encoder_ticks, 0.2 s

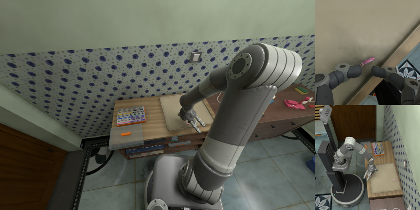R joints 22 26 25 132 140 -34 -1, 465 -49 899, 6 -19 -98, -59 -80 12, 17, tips 0 -23 158, 30 124 157, 0 17 159, -30 122 160. Torso joints 789. Base. Camera 16 162 1652, 62 4 -78, 7 -100 0
2303,2343,2335,3551,3639,1656,2040,17,0,-23,158,30,124,157,0,17,159,-30,122,160,789,0,0,2048

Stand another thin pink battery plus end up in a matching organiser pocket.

2251,2339,2298,3549,3642,1646,2159,13,0,-21,158,30,123,157,0,15,159,-30,124,157,789,0,0,2048
